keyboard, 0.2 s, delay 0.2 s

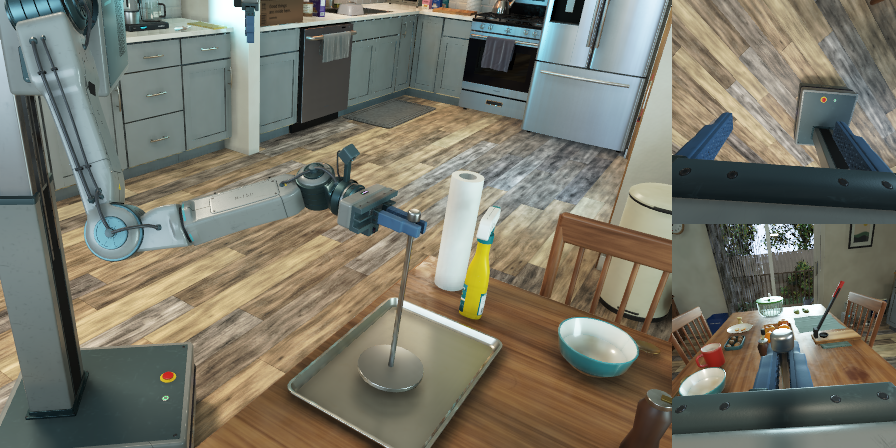R 157 408 835, 79 5 -61, -61 0 -79, 9. L -236 258 1741, 0 100 0, 17 0 -98, 110. Camera 728, 3 44 90, 100 -6 0

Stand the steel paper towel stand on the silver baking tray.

R> f6 z23
